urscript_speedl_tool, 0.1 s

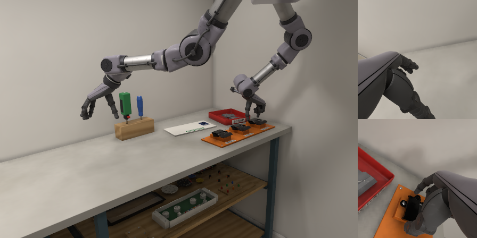R 382 442 1460, 0 100 2, 87 -1 50, 43, tips 15 7 124, 24 86 126, 5 44 74, -11 40 66, -27 37 59. L -309 302 1079, 0 100 0, 98 0 -19, 96, tips 15 12 123, 26 -105 124, 5 -106 125, -16 -106 122, -40 -102 103. Base. Camera 1298, -1 29 96, 100 3 0

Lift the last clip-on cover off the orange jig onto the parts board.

speedl(in_tool([0.000, -0.011, -0.036, 0.00, 0.00, 0.00]), a=5) # right
rq_move(141) # right
set_thumb([0.000, 0.000, 0.000]) # right
set_index([0.000, 0.000, 0.000]) # right
set_middle([0.000, 0.000, 0.000]) # right
set_ring([0.000, 0.000, 0.000]) # right
set_little([0.000, 0.000, 0.000]) # right
speedl(in_tool([0.000, 0.000, 0.000, 0.00, 0.00, 0.00]), a=5) # left
rq_move(0) # left
set_thumb([0.000, 0.000, 0.000]) # left
set_index([0.000, 0.000, 0.000]) # left
set_middle([0.000, 0.000, 0.000]) # left
set_ring([0.000, 0.000, 0.000]) # left
set_little([0.000, 0.000, 0.000]) # left
set_base([0.000, 0.000, 0.00])
